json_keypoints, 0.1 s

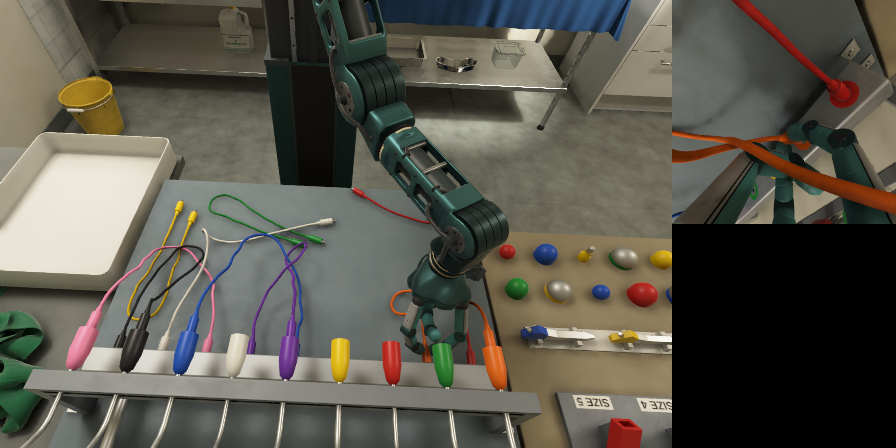R 548 226 908, 55 -8 -83, 84 5 55, 21, tips 0 29 106, 11 7 149, -12 7 149. Base. Camera 780 67 1526, -61 0 -79, -3 100 3
{"arm": {"points": [481.6, 235.0, 1007.5, 530.5, 224.9, 896.5, 564.6, 226.9, 918.7], "thumb": [0.0, 29.5, 106.2], "index": [11.5, 6.6, 149.0], "middle": [-11.5, 6.7, 148.9]}, "base": [0.0, 0.0, 0.000]}

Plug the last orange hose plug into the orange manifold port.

{"arm": {"points": [483.3, 234.7, 1007.0, 534.4, 224.6, 897.3, 565.0, 226.4, 917.6], "thumb": [0.0, 29.4, 106.3], "index": [-9.2, -5.2, 133.9], "middle": [9.4, -5.3, 133.7]}, "base": [0.3, 0.0, -0.001]}
